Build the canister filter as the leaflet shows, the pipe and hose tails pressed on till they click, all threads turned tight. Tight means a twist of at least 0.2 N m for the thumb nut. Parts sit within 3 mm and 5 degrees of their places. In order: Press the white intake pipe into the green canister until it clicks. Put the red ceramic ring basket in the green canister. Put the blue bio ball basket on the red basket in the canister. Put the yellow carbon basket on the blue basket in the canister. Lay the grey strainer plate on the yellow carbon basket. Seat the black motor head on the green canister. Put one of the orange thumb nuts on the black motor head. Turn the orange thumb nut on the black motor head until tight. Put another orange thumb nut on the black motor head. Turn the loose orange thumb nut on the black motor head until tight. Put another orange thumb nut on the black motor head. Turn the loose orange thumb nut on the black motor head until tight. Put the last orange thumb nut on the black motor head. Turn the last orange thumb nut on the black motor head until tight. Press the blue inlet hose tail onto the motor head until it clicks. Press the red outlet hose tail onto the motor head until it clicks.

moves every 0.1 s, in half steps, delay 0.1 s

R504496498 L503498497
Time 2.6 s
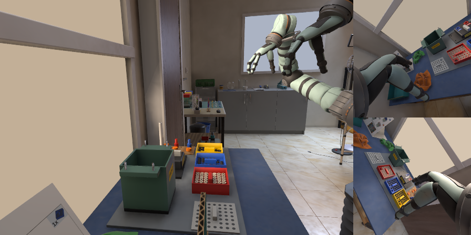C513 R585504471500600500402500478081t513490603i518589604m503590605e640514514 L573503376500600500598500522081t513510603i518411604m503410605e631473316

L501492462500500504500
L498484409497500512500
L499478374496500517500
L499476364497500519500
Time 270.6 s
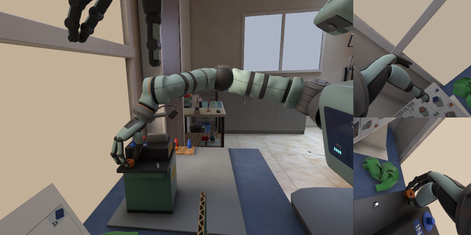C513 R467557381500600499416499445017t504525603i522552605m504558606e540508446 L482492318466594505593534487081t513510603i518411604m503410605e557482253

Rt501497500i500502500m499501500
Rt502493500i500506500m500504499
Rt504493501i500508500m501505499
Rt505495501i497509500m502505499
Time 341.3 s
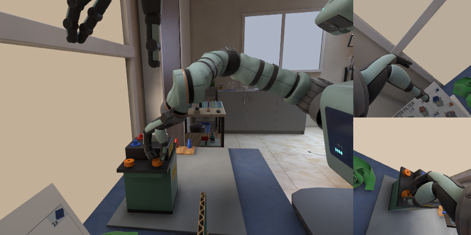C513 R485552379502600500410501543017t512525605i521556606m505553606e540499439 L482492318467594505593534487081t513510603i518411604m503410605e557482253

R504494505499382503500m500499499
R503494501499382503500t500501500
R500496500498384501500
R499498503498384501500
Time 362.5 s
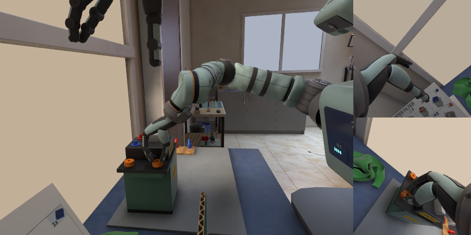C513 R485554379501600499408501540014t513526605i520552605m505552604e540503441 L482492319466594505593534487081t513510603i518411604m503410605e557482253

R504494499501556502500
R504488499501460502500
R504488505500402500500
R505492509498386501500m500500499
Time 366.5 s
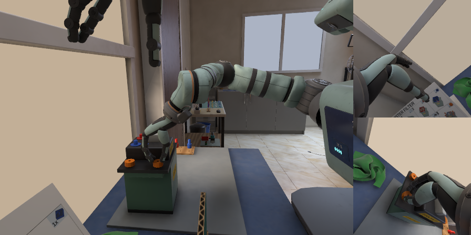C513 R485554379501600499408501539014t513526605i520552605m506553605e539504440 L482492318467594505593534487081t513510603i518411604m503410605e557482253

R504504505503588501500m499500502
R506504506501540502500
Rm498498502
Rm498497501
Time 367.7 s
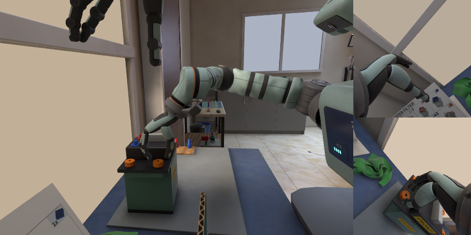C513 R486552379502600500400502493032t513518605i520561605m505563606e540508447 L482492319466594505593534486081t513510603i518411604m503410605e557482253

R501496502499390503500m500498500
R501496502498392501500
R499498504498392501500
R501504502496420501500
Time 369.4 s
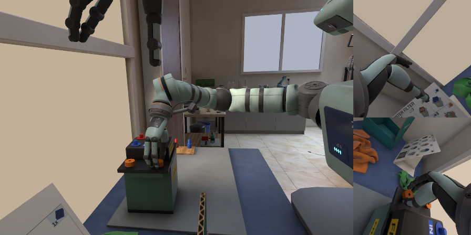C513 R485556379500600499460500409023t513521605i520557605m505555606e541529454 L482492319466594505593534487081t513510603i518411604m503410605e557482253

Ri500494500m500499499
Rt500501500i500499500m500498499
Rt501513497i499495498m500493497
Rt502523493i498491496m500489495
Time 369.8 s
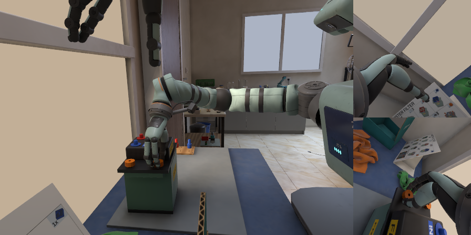C513 R485556379500600499460500409020t513520605i520552606m505553606e541529454 L482492318466594505593534487081t513510603i518411604m503410605e557482253

Rt502521493
R503496503501512502500i499491497m499488495
R506496504503530501500
R508496506502542499500
R508496506500546500500t503521493i498489496m500485494
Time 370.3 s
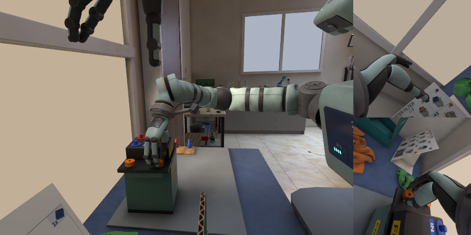C513 R485557379500600500450500413017t512523604i520551605m505554606e542528455 L482492318466594505593534487081t513510603i518411604m503410605e557482253

R508496506500534500500t505523492i497488496m500484493
R506496504500516500500t507525491i497486495m500482492
R506496504m499481491
Rt509525491
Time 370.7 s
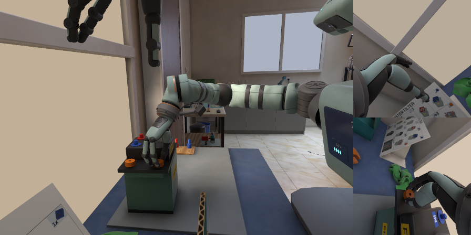C513 R486556379500600500431500427016t508524603i521551605m505555607e543524457 L482492318467594505593534487081t513510603i518411604m503410605e557482253

hold
R506496504500508500500t510525490
R506496504500522500500
R506496504500530500500
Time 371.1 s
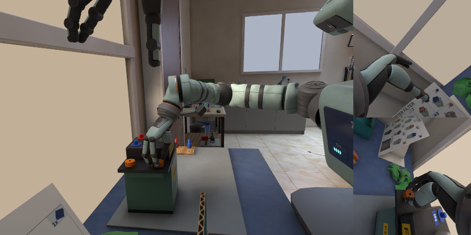C513 R486556379500600500428500431015t508525604i522551605m504555607e543524457 L482492318467594505593534487081t513510603i518411604m503410605e557482253

R506496504502534499500t512524490i496486494
R506496504502526499500
R506496504500512500500
hold
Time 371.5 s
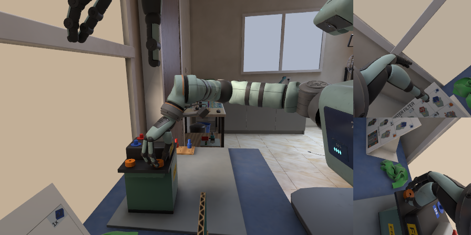C513 R486556379500600500416500446015t508525603i522550605m504555607e543521457 L482492318467594505593534487081t513510603i518411604m503410605e557482253

Rt513524490i495486494m500480490
Rt513523491m500481491
Rt507512497i497493498m500490496
Rt499500500i501499500m499500500
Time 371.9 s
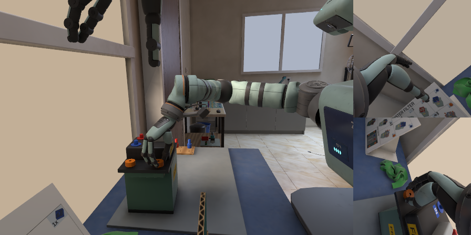C513 R486556379499600500416499446016t508525604i521551605m505555607e543521457 L482492318467594505593534487081t513510603i518411604m503410605e557482253

Rt500499500i501500500m500501500
Rt500498500i501501500m500501500
R503498503t501498499i500501499m500501499
Rt500496500i500502499m500501499
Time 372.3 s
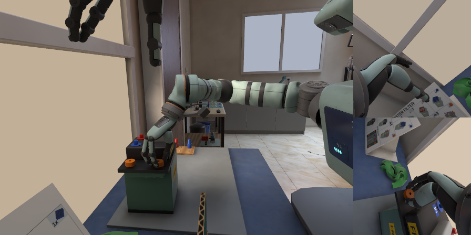C513 R486556380500600500416500446021t508523603i523554606m504559607e543521457 L482492319466594505593534487081t513510603i518411604m503410605e557482253

Rt502494500i500508499m500505498
Rt503495501i497509499m501504498
Rt504497501i497509500m501502499
Ri497503500
Ri499499500m500499500
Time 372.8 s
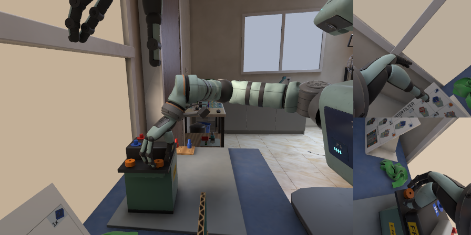C513 R486556380500600500416500447033t511518604i521563605m505563605e543521457 L482492319466594505593534487081t513510603i518411604m503410605e557482253

Rt501500500i500498500m500499500
R503496501
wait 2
R502496499500494500500
R499496498500466500500
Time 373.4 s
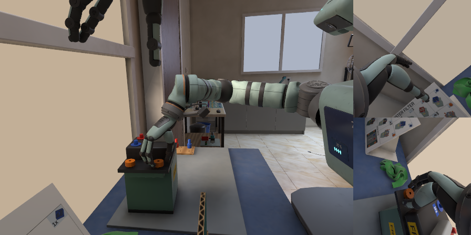C513 R486556380500600500416500446031t512518604i520562605m505561605e543520457 L482492319466594505593534487081t513510603i518411604m503410605e557482253

R499498498500438500500
R500500500500426500500
R501498502500428500500
R502496499498454501500
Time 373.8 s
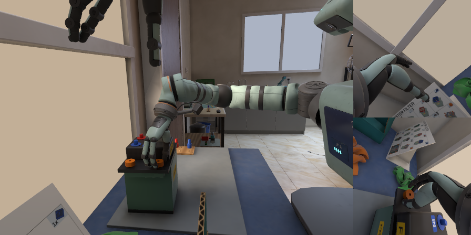C513 R486557379500600501448501415031t512518604i520562605m505561605e542526456 L482492319466594505593534487081t513510603i518411604m503410605e557482253

R502496499498484501500
hold
hold
Rt500502500i500499500m500497500
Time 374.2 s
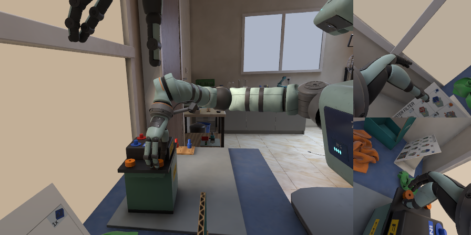C513 R486556379500600500460500408031t512518604i520562605m505561605e541528454 L482492319466594505593534487081t513510603i518411604m503410605e557482253

Rt500504500i500496500m500495500
R503498501
Rt500504500m500495500
Rt500499500i500497500m500495500
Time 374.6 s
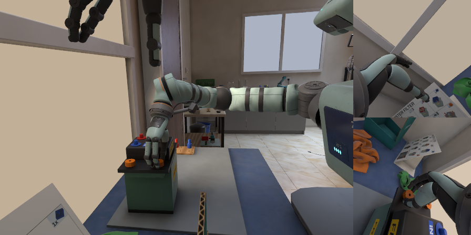C513 R486556379500600500460500408025t512520604i520558605m505557605e541528454 L482492319466594505593534487081t513510603i518411604m503410605e557482253

Ri500497500m500495500
Ri500497501m501500500
Ri500497501m500501500
Ri500496500
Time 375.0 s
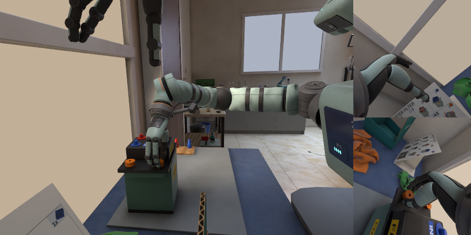C513 R486556379500600500460500408023t512519604i520555605m505554606e541528454 L482492319466594505593534487081t513510603i518411604m503410605e557482253

Ri500494500
Ri500494500
Ri500498500m500499500
Rt501512498i499495498m500494498
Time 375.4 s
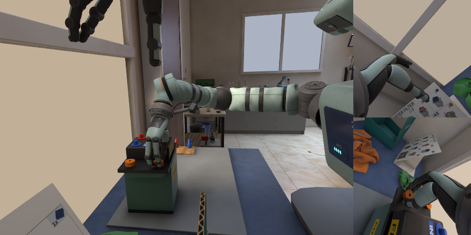C513 R486556379500600500460500408022t512519604i521551606m505555606e541528454 L482492319466594505593534487081t513510603i518411604m503410605e557482253

Rt502521494i498491496m500490496
R503496503500502500500t501514496i498494497m500494497
R504496505500518500500t501515496i498492497m500493497
R504496505501536502500t501517495i498490496m499491496
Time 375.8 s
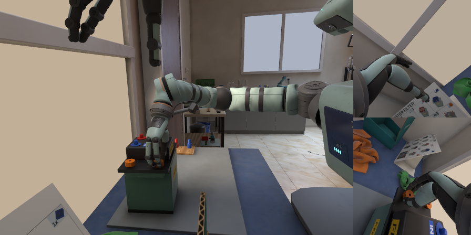C513 R486557379500600500458500409017t513523604i520551605m505554605e541528454 L482492319466594505593534487081t513510603i518411604m503410605e557482253

R506496506501546502500t502520494i498488496m499489496
R506496506500544500500t504522492i498488495m499487494
R504496507500526500500t506524491i497487495m499484493
R503496508500510500500t508525490i497487494m499483492
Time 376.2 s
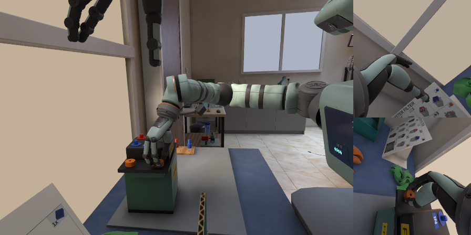C513 R486557379500600500433500426016t508525603i520550605m506556606e543524457 L482492318466594505593534487081t513510603i518411604m503410605e557482253

Rt509524490
hold
R502496506500504500500
R502496506500516500500
R502496506502526499500t510524490m499482491
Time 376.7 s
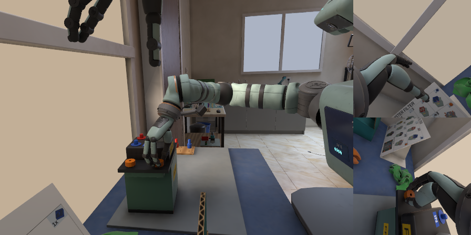C513 R486557379500600500431500427015t508525603i520550605m506556605e543523457 L482492318466594505593534487081t513510603i518411604m503410605e557482253

R502496506502532499500
R503496508500532500500
R503496508501520502500t513524490m498481491
hold
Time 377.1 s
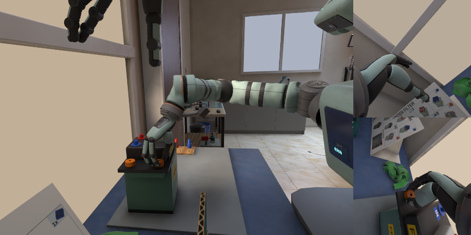C513 R487557379500600500418500443015t506526603i520549604m507557605e543520457 L482492318466594505593534487081t513510603i518411604m503410605e557482253

R503496508500504500500t515524490m497480491
hold
hold
Rt512519493i498491497m497484493
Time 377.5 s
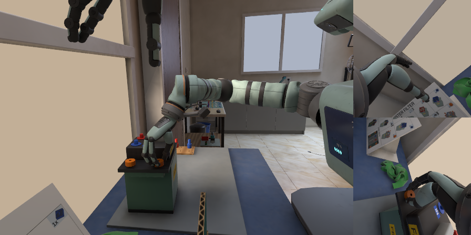C513 R487556379500600500416500445015t507525603i520549604m508556605e543520457 L482492318466594505593534487081t513510603i518411604m503410605e557482253

Rt504507498i499497499m499494498
Rt499500500i500501500m501500500
Rt499499500i500501500m501501500
Rt500498500i500501500m500501500
Rt500497500i499501500m500501500
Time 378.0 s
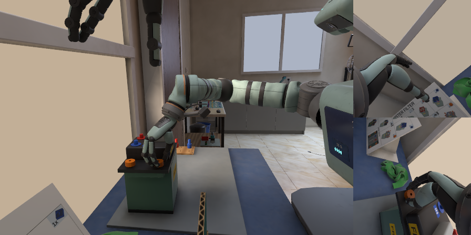C513 R487556379500600500416500446019t507524603i521552605m509560606e543520457 L482492318466594505593534487081t513510603i518411604m503410605e557482253

Rt501494500i500506499m499504499
Rt503494501i499509500m498503499
Rt504496501i499509500m497503499
Rt504498501i499508500m498500500
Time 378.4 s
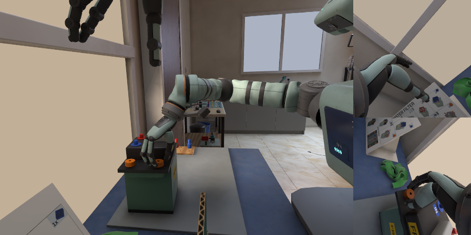C513 R487556380500600500416500446029t508519604i520559605m507563605e543520457 L482492319466594505593534487081t513510603i518411604m503410605e557482253

Rt503499501i500502500m499498500
Ri500499500
Rt502500500
Rt501500500
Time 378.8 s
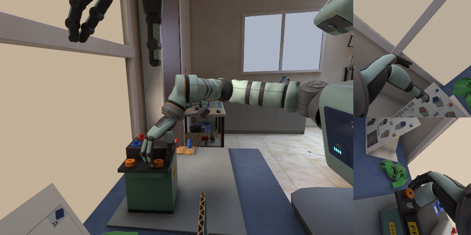C513 R487556380500600500416500446032t512517605i520562605m506562605e543520457 L482492319466594505593534487081t513510603i518411604m503410605e557482253

hold
R503496501
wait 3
R503468503t500497500i500502500m500502500
R504436511500502500500
R510416541500506500500
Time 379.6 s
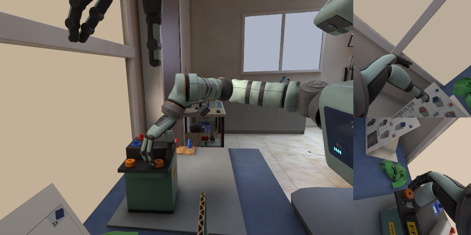C513 R486554380500600500416500446032t512517604i520562605m506562605e543518457 L482492319466594505593534487081t513510603i518411604m503410605e557482253

R516410573500508500500
R521414592500510500500
R522422600500512500500
R523446610502512499500
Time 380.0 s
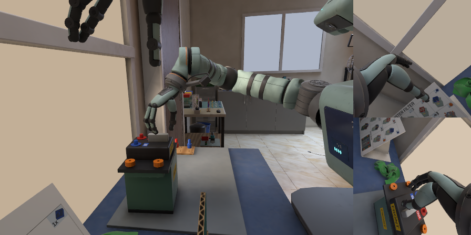C513 R489536394499600500413499451036t512515604i520563605m506563605e551508465 L482492319466594505593534487081t513510603i518411604m503410605e557482253

R524474619502514499500
R524510619502514499500
R523536617499514498500
R523550615499514498500
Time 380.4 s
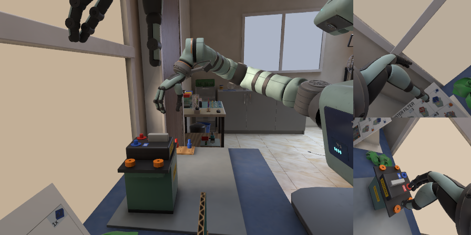C513 R494531422499600500408499461036t512515604i520563605m506564605e570508482 L482492319466594505593534487081t513510603i518411604m503410605e557482253

R523556610502514499500
R524558608502512499500
R523556609502512499500
R523556609500514500500
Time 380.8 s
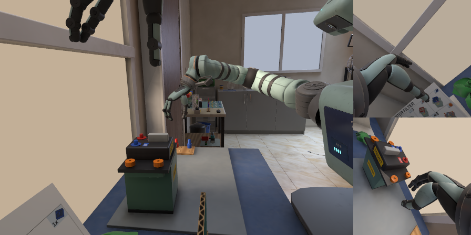C513 R499543443500600500405500470036t512515604i520563605m506564605e583511489 L482492319466594505593534486081t513510603i518411604m503410605e557482253

R523556609500514500500
R523556609502512499500
R523556609502512499500
R522556607500514500500
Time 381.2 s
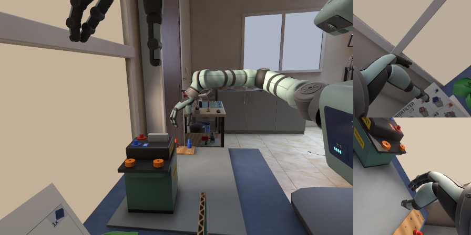C513 R503556468500600500402500479036t512515604i520563605m506564605e597512493 L482492319466594505593534486081t513510603i518411604m503410605e557482253

R523556609500514500500
R523556609502514499500
R522556607502514499500
R523556609502512499500
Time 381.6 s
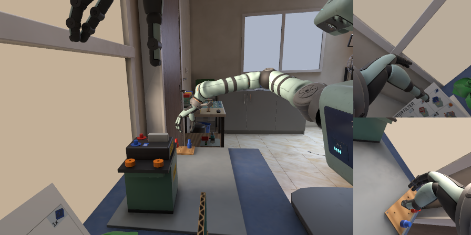C513 R508569492500600500401500489036t512515604i520563605m506564605e603513494 L482492319466594505593534486081t513510603i518411604m503410605e557482253

R522552600501512502500
R514532561
R506508517502502499500
R501496497
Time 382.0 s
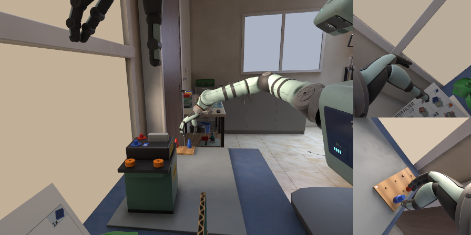C513 R512580512500600499400500497036t512515604i520563605m506564605e603517495 L482492319466594505593534486081t513510603i518411604m503410605e557482253

hold
hold
hold
R501496497
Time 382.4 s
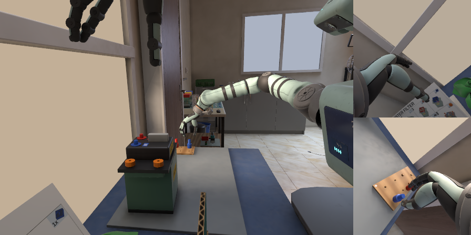C513 R512580512500600500400500497036t512515604i520563605m506564605e603517495 L482492319466594505593534487081t513510603i518411604m503410605e557482253

R501496496
hold
R501496496
hold
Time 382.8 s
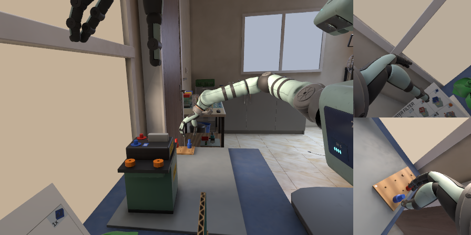C513 R512580512500600500400500497036t512515604i520563605m506564605e603517495 L482492319466594505593534486081t513510603i518411604m503410605e557482253

hold
R502514499
R502534499
R501540497
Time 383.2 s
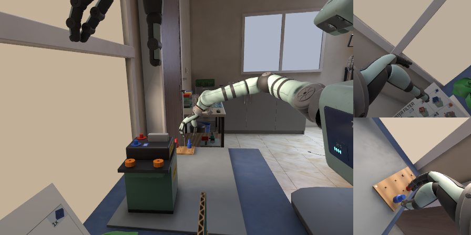C513 R511582512500600500400500497036t512515604i520563605m506564605e602518495 L482492319466594505593534486081t513510603i518411604m503410605e557482253

R502536499
R502532499
R501526497
R503514497
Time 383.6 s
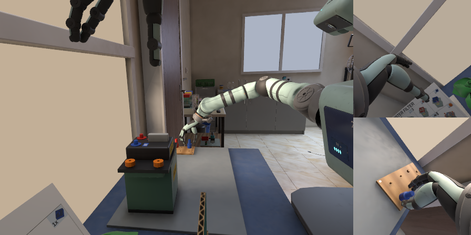C513 R511591512500600500400500497036t512515604i520563605m506564605e601522496 L482492319466594505593534486081t513510603i518411604m503410605e557482253

hold
hold
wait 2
Rt500503500i500498500m500497500
R502496499t500506500i500496500m500495500
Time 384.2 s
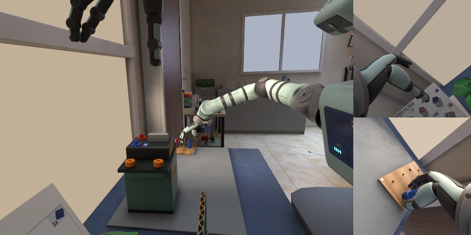C513 R511593512500600500400500497036t512515604i520563605m506564605e601523496 L482492319466594505593534486081t513510603i518411604m503410605e557482253

Ri500496500
Rt500505500i500496500m500495500
Rt500504500i500496500m500495500
Rt500504500i500496500m500495500
